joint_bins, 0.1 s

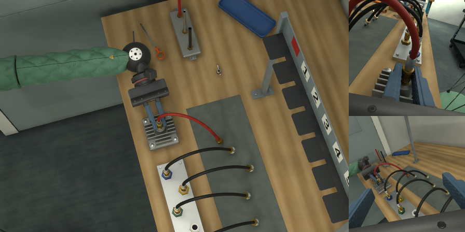R joints 2 20 -20 132 -121 55 -27, 581 4 1074, 43 87 -22, 89 -45 -3, 110. L joints -13 39 8 99 -65 78 -88, 555 426 865, 21 -94 -26, -98 -22 1, 17. Torso joints 828. Camera 580 -157 2430, 1 36 -93, 99 -12 -3

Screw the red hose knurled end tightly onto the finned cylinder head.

128 128 128 128 128 128 128 255 135 131 121 123 130 141 123 0 128
